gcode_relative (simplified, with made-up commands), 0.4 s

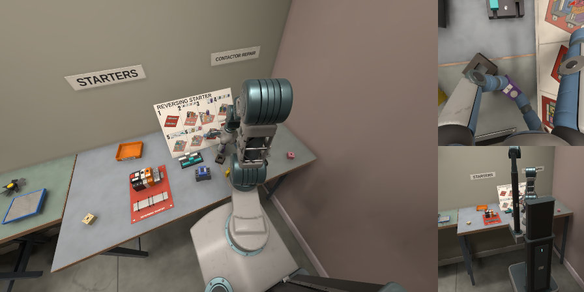R 473 -94 55, 17 13 -98, 63 -78 0, 22, tips 0 -19 156, 117 0 144, 0 22 157, -116 0 145. Base. Camera 10 132 697, 58 -25 -78, -40 -92 0

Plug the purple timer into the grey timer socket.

G91 G1 X-0.2 Y8.7 Z49.8 A0.1 B0.2 C3.0 S7.1
M100 (thumb) 0.0 0.9 0.2
M100 (index) -8.5 0.0 6.1
M100 (middle) 0.0 -1.3 -0.2
M100 (ring) 8.6 0.0 5.9
